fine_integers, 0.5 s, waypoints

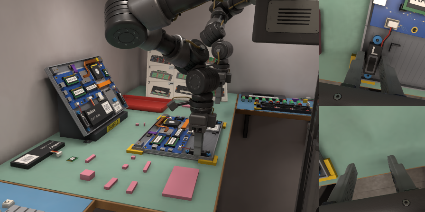R 267 -323 898, 0 0 -100, 5 -100 0, 50. L 256 126 850, 0 0 -100, 5 -100 0, 25. Base. Camera 95 987 1222, 30 -91 -27, -95 -32 3
26741,-32317,89753,-31391,-781,-17,4995,25594,12603,84968,31403,830,17,2469,0,0,0

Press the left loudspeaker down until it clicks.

26742,-32305,89767,-31409,-538,-22,4995,25525,12610,85962,31401,897,34,2469,1,0,2
